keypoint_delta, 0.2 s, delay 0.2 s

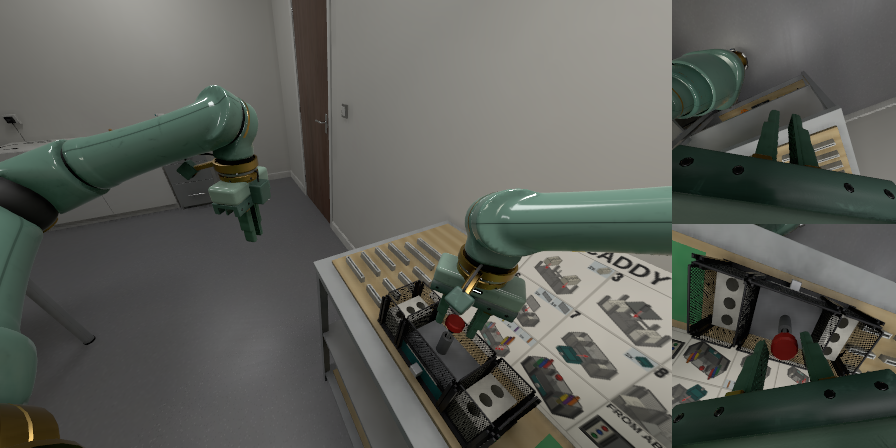R 210 361 229, 0 100 -1, -83 1 55, 39. L -167 268 367, 0 100 0, 22 0 98, 13. Base. Camera 522, 0 56 83, 100 0 0

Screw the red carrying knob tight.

R501500500506500549491498450 L500500500 B500500500
